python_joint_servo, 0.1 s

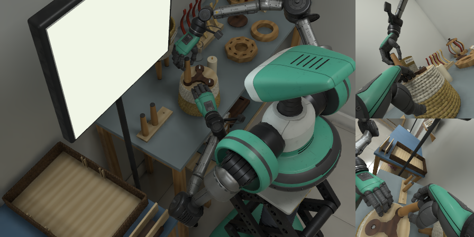R joints 127 34 -125 84 -33 52 128, 535 -77 246, 0 -1 -100, 19 98 -1, 26, tips 14 27 123, 21 69 125, 3 68 125, -12 65 122, -27 67 109. L joints 28 32 -67 121 138 44 -103, 442 -79 115, 64 -41 -65, -59 28 -75, 78, tips 15 0 124, 21 -93 125, 4 -94 125, -13 -94 122, -28 -95 107. Torso joints 275. Base. Camera -350 832 1506, 45 -43 -78, -72 -69 -4
right.servo_j([2.220, 0.590, -2.190, 1.469, -0.573, 0.912, 2.225])
right.gripper.move(0.026)
right.move_thumb(0.014, 0.027, 0.123)
right.move_index(0.021, 0.069, 0.125)
right.move_middle(0.003, 0.068, 0.125)
right.move_ring(-0.012, 0.065, 0.122)
right.move_little(-0.027, 0.067, 0.109)
left.servo_j([0.493, 0.555, -1.171, 2.110, 2.413, 0.769, -1.789])
left.gripper.move(0.078)
left.move_thumb(0.015, 0.000, 0.124)
left.move_index(0.021, -0.093, 0.125)
left.move_middle(0.004, -0.094, 0.125)
left.move_ring(-0.013, -0.094, 0.122)
left.move_little(-0.028, -0.095, 0.107)
torso.move(0.275)
base.move(0.000, 0.000, 0.000)

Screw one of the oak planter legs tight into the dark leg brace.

right.servo_j([2.039, 0.473, -2.024, 1.159, -0.512, 1.315, 1.753])
right.gripper.move(0.038)
right.move_thumb(0.014, 0.019, 0.124)
right.move_index(0.021, 0.072, 0.125)
right.move_middle(0.003, 0.072, 0.125)
right.move_ring(-0.012, 0.072, 0.122)
right.move_little(-0.027, 0.075, 0.109)
left.servo_j([0.494, 0.558, -1.174, 2.106, 2.430, 0.769, -1.792])
left.gripper.move(0.063)
left.move_thumb(0.015, 0.000, 0.125)
left.move_index(0.021, -0.092, 0.125)
left.move_middle(0.005, -0.081, 0.125)
